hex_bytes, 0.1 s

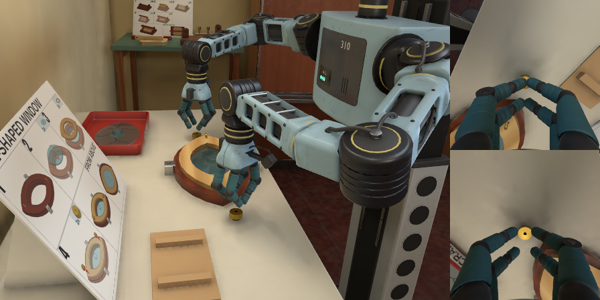R -75 442 1202, 0 100 0, 92 0 -40, 19, tips 19 -18 130, 19 17 129, -19 17 129, -19 -16 130. L 36 441 755, 0 100 0, -70 0 -72, 0, tips 19 10 127, 19 -5 126, -19 -7 126, -19 6 126. Base. Camera 493, 1 40 92, 100 -3 0

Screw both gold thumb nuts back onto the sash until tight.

7FD80083E8077F9766C8080080080080080080080080080080080080080280084E7F67FF769C6C800800800800800800800800800800800800800800800
